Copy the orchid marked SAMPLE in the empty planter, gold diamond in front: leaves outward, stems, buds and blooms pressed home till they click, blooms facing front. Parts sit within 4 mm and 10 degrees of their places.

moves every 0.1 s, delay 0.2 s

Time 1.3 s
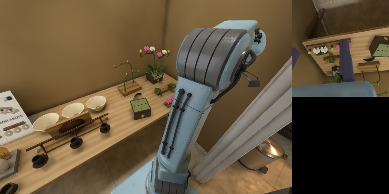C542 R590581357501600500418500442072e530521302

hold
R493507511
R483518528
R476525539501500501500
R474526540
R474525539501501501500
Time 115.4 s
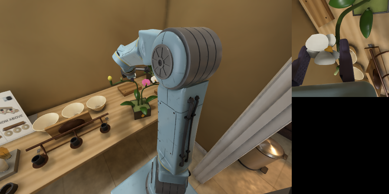C542 R480590394505586550528547416048e517521301

hold
hold
R500498499
R500498498
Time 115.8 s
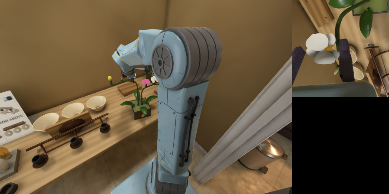C542 R480590394505586550528547416061e517521301

R500490494
R501478488
R511475490
R529485502499498501500
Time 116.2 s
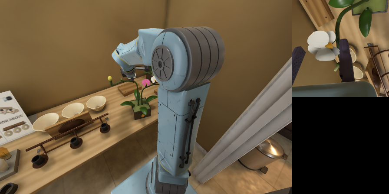C542 R480587392505586550528547416061e517520299

R545496515497497502500
R551500519497496502500
R551500519498496501500
R551500519498496501500
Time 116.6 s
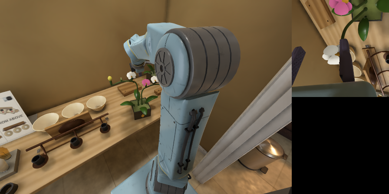C542 R494581394502588548530546416061e518519293

R552501520498496502500
R551500520498496502500e520504518
R552500520498496501500
R553500520498496501500
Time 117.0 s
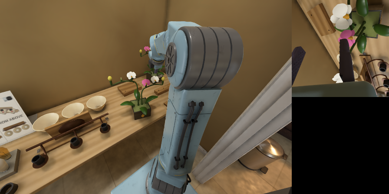C542 R517581403497589546534544417061e523520298

R551501519498496501500
R551501519498496501500
R548505518498497501500
R543512517498497501500
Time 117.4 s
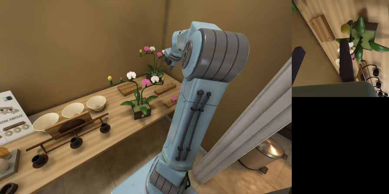C542 R540581411493590542539542418061e533523308

R533523513498496501500
R523536508498496501500
R515546505498496501500
R509551504498496501500
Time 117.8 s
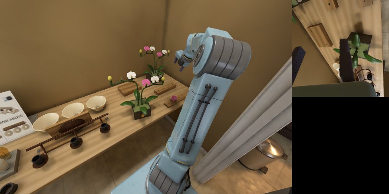C542 R557589418489592539543540419061e545529318

R508555503498496501500
R508555503498496501500
R508555502498496501500
R507555502498497501500
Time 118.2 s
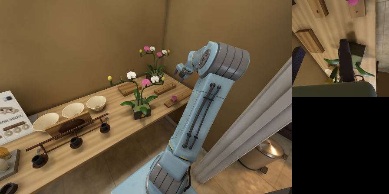C542 R561612420485593535547538420061e553535325

R508555502498497501500
R508554503498496500500
R507553504498496500500
R503550505499497501500
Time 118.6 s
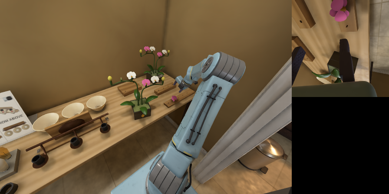C542 R565637421482593530551535421061e562545335

R501536505
R500517502500500500500
hold
hold
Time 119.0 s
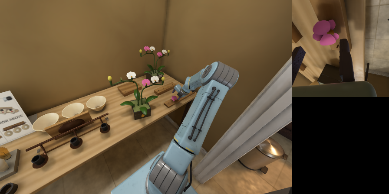C542 R566656423480594528553535423061e569557343

hold
R498509502
R497518505
R496521506
R496519505
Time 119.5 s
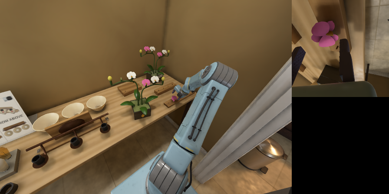C542 R566657423480594528553534423061e570558345

R496512505
R497504504
R498500502
hold
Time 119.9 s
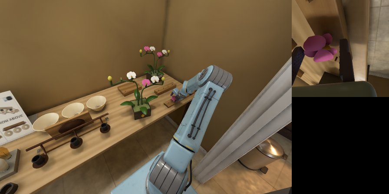C542 R564665425480594528553534423061e570563349

hold
R500500500500500500481
hold
hold
hold
